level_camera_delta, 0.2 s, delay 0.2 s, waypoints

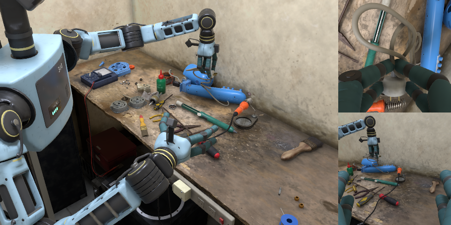R 48 495 681, 42 7 90, 90 1 -43, 112, tips 19 -66 131, 19 66 131, -19 66 131, -19 -66 131. L 156 610 1249, 6 100 5, 43 -7 90, 0, tips 18 5 129, 19 -5 129, -19 -21 133, -19 21 133. Camera 812, 0 55 84, 100 0 0

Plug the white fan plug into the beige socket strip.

R500500500500500500500 L500499500501499500500t500467473i500544452m500557447r500443446
